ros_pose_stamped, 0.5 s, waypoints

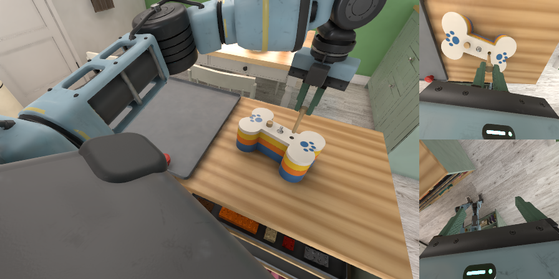R 384 -360 230, 1 0 -100, 0 -100 0, 110. L 575 166 195, -1 0 -100, 17 -99 0, 17. Base. Head 46 46. Camera 155 57 468, 49 50 -72, 72 -70 0
right_pose: {position: {x: 0.3838, y: -0.3604, z: 0.2295}, orientation: {x: -1.000, y: 0.000, z: -0.003, w: 0.001}}
right_gripper: {position: 0.1100}
left_pose: {position: {x: 0.5751, y: 0.1660, z: 0.1948}, orientation: {x: -0.996, y: -0.085, z: 0.004, w: 0.000}}
left_gripper: {position: 0.0166}
base: {forward: 0.0000, left: 0.0000, turn_left: 0.000}
head: {pan: 0.798, tilt: 0.801}

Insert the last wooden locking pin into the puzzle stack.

right_pose: {position: {x: 0.3833, y: -0.3599, z: 0.2304}, orientation: {x: -1.000, y: 0.000, z: -0.003, w: 0.001}}
left_pose: {position: {x: 0.5763, y: 0.1654, z: 0.1821}, orientation: {x: -0.996, y: -0.085, z: 0.002, w: -0.001}}
left_gripper: {position: 0.0108}
base: {forward: 0.0000, left: 0.0001, turn_left: 0.000}
